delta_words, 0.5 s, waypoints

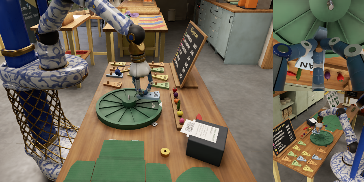R 24 440 754, 11 99 -1, 31 -3 95, 6, tips 0 -11 146, 10 6 146, -10 5 146. Base. Camera 527, 0 50 87, 100 0 0

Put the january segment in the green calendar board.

R right 1 down 19 near 1 tipaway 0 close 6t500510495i488492493m514493492 B500500500
